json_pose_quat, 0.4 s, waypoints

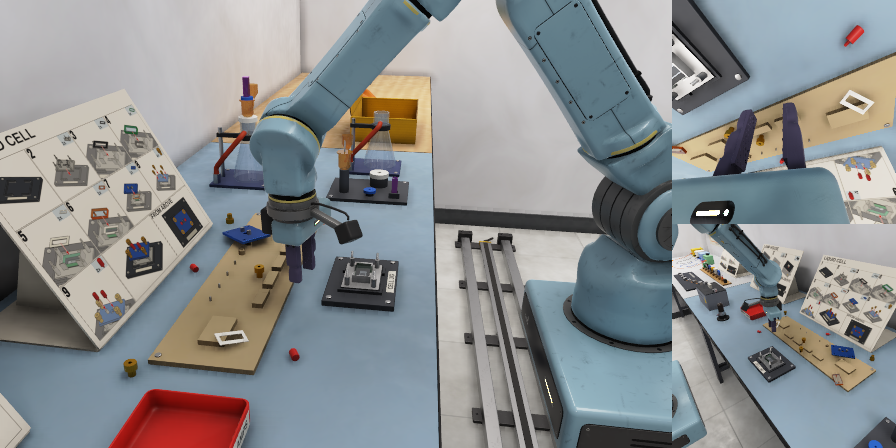R 533 77 78, -4 -1 -100, 27 96 -2, 31. Base. Camera 382 765 459, 13 -91 -40, -99 -14 1
{"arm": {"position": [0.533, 0.077, 0.078], "rotation": [0.017, -0.137, -0.990, 0.008], "gripper": 0.031}, "base": [0.000, 0.000, 0.000]}

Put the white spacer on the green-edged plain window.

{"arm": {"position": [0.570, 0.136, 0.067], "rotation": [-0.010, 0.176, -0.983, 0.054]}}
